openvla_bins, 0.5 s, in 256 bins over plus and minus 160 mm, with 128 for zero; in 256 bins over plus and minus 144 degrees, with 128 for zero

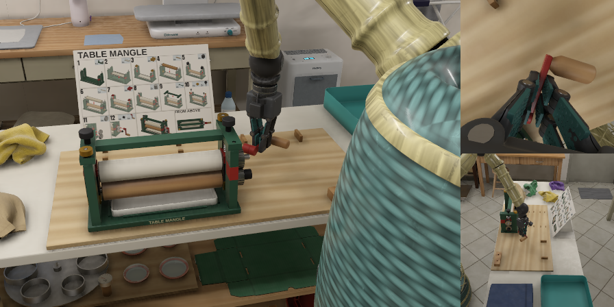R 86 -30 1290, -2 87 49, 85 27 -46, 7. Base. Camera 706, 2 -87 -49

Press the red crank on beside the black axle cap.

128 133 69 128 98 111 0 128 128 128
